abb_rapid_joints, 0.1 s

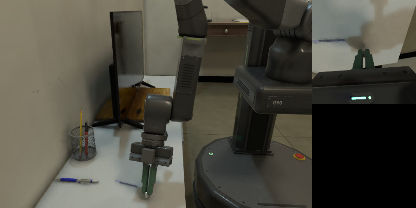R joints 63 78 94 -66 -23 16, 348 -450 29, 45 -9 -89, 20 98 1, 5. Torso joints 266. Camera 823 -389 481, -92 -7 -39, -7 100 -1
MoveAbsJ [63.1,78.1,94.2,-65.9,-23.2,16.0], vmax, fine, tool0;
g_MoveTo 5.5;
Set_torso [266.2];

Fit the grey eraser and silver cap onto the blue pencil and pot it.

MoveAbsJ [62.7,76.4,95.8,-59.5,-23.9,22.8], vmax, fine, tool0;
g_MoveTo 0.0;
